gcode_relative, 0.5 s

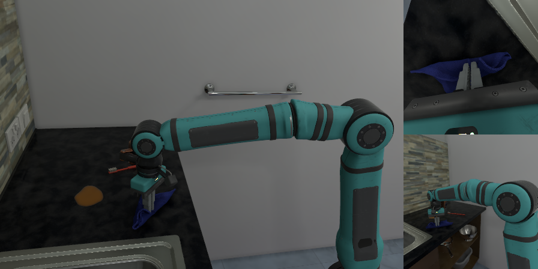R 618 378 26, 0 0 -100, -16 99 0, 4. Camera 79 965 657, 48 -76 -44, -82 -57 7

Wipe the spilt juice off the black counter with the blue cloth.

G91 G1 X84.3 Y35.2 Z0.1 A-0.1 B0.1 C-12.1 S0.0
